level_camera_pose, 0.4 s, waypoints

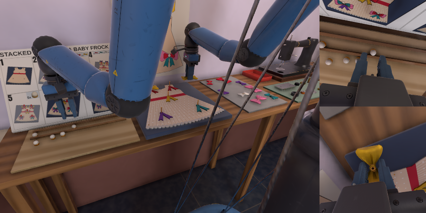R 155 322 877, 0 100 0, 17 -1 -99, 24. L -326 329 520, 1 100 0, 93 -1 36, 24. Base. Camera 389, 0 50 87, 100 1 0
R539580469500600500517499401024 L419582380501600500593499536024 B500500500

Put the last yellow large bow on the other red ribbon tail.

R523580470500600500536500407000
